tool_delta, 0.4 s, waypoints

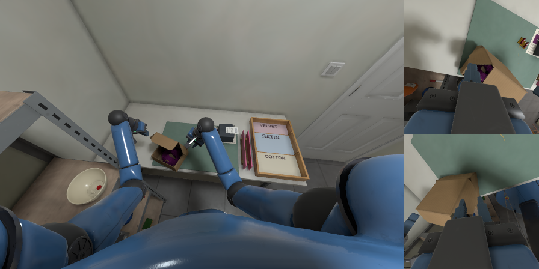R -63 675 407, -35 92 14, 82 38 -43, 28. L -334 656 466, 16 94 30, 99 -16 -1, 0. Base. Head -7 55. Camera 896, 0 82 57, 100 0 0

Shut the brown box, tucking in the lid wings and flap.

R459498494484531455500 L505499497500502506500 B500500500 E500500
